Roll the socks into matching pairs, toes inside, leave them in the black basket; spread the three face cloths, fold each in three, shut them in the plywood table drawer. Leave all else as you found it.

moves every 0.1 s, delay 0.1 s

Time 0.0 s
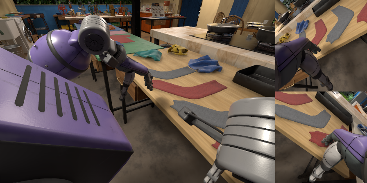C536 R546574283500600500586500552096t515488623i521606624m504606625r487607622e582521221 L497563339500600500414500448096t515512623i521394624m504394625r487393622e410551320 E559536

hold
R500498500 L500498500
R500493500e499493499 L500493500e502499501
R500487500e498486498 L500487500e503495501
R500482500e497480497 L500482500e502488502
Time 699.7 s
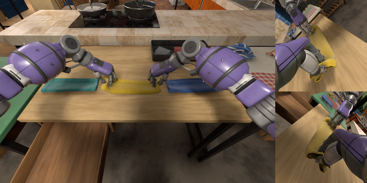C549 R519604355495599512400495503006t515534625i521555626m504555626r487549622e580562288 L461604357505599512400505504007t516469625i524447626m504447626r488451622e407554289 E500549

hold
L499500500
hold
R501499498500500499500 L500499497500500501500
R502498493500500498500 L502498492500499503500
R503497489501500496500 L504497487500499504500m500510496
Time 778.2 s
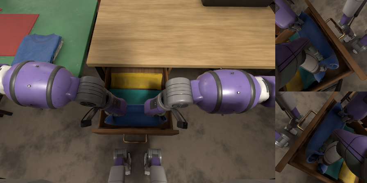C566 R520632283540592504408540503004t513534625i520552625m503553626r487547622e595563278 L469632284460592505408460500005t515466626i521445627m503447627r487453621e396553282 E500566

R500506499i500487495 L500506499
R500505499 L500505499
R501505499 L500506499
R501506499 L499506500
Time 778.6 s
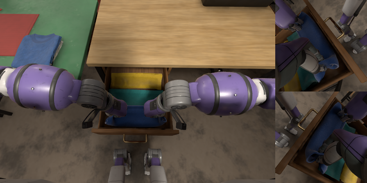C566 R520634283540592504408540503004t514534625i521552625m503553625r487547622e595564277 L469634283460592505408460500005t515466626i521445627m503447627r487453621e397554282 E500566

R500506499t503527490 L499505500
R500505499 L500505499
R500506499 L500506499
R500506500 L500506500
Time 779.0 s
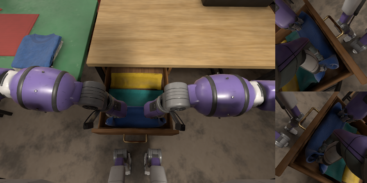C566 R520637282540592504408540503004t514534625i522552625m503553625r487547622e595565276 L469637283460592505408460500005t515466626i521445627m503447627r487453621e397555281 E500566

R500506500 L500506500
R500504500 L500504500
hold
hold
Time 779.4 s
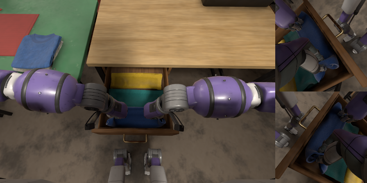C566 R520639282540592504408540503004t514534625i522552625m503553625r487547622e594566276 L469639283460592505408460500005t515466626i521445627m503447627r487453621e398557281 E500566

R501500500 L500500500
R501502500 L500502500
R501503499 L499503499500500499500
R501504499500501501500 L499504499
R502505499 L499505499500499499500
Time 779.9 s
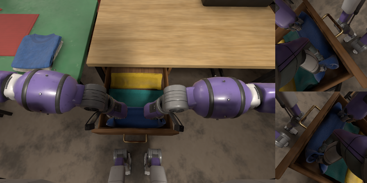C566 R520640282539592504408539503004t514534625i522552625m503553625r487547622e594566276 L469640283461592505408461500005t515466626i521445627m503447627r487453621e397557281 E500566

R502506499500500502500 L499505499500499498500
R501505499 L498505499500500498500
R501505499500500502500 L498506499500500498500
R502505499500500502500 L498506499500500498500t501483495
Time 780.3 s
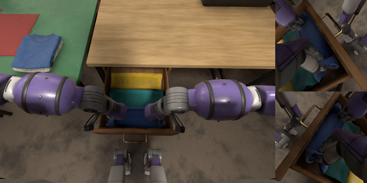C566 R520642282537593504407537503004t514534625i522552626m503553626r487547622e595567274 L469642282464593505407464499005t515466626i521445627m503447627r487453621e396558279 E500566

R502506500500500502500 L499505500500500498500t501481494i499513495m501509496
R502505500500500502500 L499505500500500498500t501479493i499514495
R502505500 L498505500t501477492i499516494m501510495
R501504500500500501500 L498504500500500499500t502475491i498517494m502511495
